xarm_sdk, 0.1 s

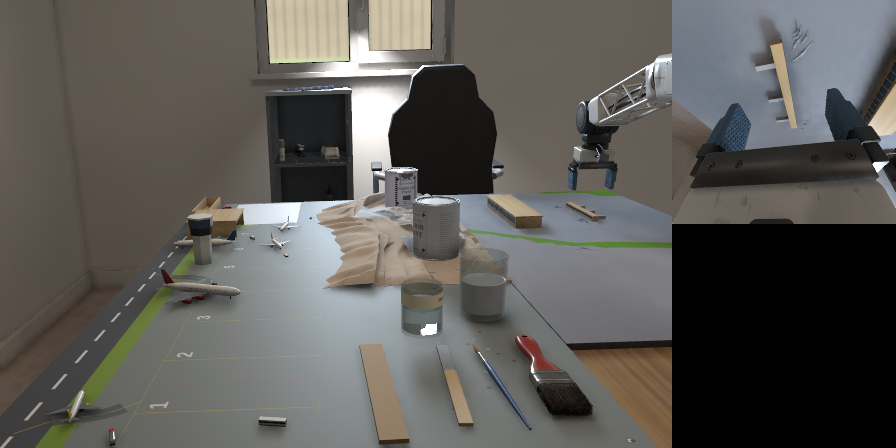R 1297 -76 98, 9 0 -100, 0 100 0, 94. Camera -396 661 414, 97 -1 -23, -2 -100 -3
arm.set_servo_cartesian([1296.6, -76.2, 98.1, -179.9, 5.3, 180.0])
arm.set_gripper_position(849)

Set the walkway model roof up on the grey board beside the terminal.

arm.set_servo_cartesian([1263.3, -74.3, 130.9, -179.9, 5.2, 180.0])
